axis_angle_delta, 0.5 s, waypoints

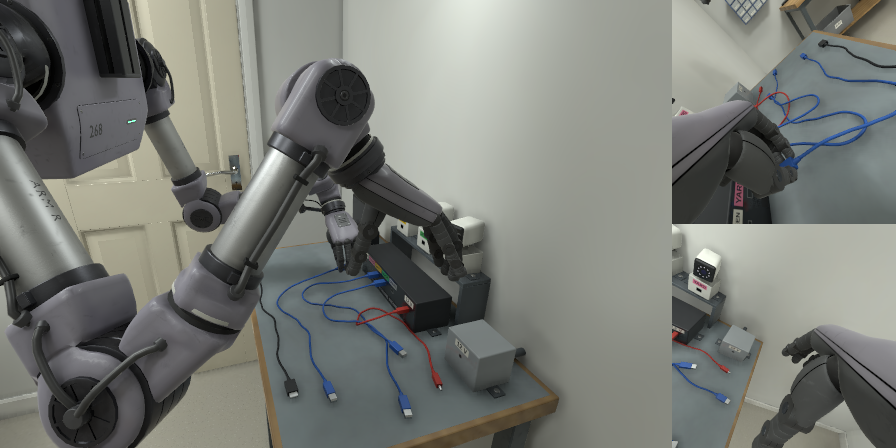R 489 -225 296, 0 0 -100, 100 0 0, 96, tips 15 -12 123, 26 105 124, 5 106 125, -16 106 122, -40 102 103. L 471 212 63, 9 -3 -100, -24 97 -5, 9, tips 15 -34 124, 21 -58 125, 5 -58 125, -12 -43 56, -28 -40 51. Base. Camera 362 -621 514, 11 92 -37, 99 -11 0

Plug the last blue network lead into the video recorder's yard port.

right position: 0.0 0.0 0.0; rotation: 0.82 0.53 0.22 0.1
left position: 3.8 0.2 -0.8; rotation: 0.00 -0.04 -1.00 2.9; gripper: 0.0; thumb: 0.5 -3.7 -1.9; index: -0.2 1.9 -0.9; middle: 0.0 1.8 -1.0; ring: 0.0 0.0 0.0; little: 0.0 0.0 0.0
base: 0.0 0.0 0.0
